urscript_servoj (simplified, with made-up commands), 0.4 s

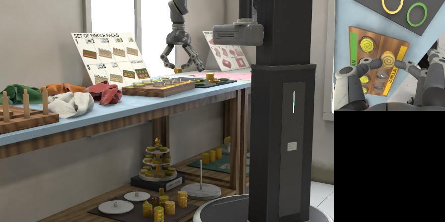R joints -78 42 -55 132 50 45 95, 403 188 100, 0 0 -100, -66 -75 0, 29, tips 0 -30 158, 30 106 171, 0 22 160, -30 105 171. Torso joints 793. Base. Camera -1518 1248 277, 87 -45 -17, -46 -89 -1
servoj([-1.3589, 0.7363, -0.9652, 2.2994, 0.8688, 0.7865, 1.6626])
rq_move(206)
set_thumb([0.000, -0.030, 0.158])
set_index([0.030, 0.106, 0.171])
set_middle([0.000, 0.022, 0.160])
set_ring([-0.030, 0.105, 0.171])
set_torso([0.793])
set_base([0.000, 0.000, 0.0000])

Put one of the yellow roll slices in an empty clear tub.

servoj([-1.4534, 0.8003, -0.9788, 2.2991, 0.9484, 0.8245, 1.9068])
rq_move(231)
set_thumb([0.000, -0.027, 0.157])
set_index([0.030, 0.105, 0.171])
set_middle([0.000, 0.019, 0.159])
set_base([0.000, 0.000, -0.0004])
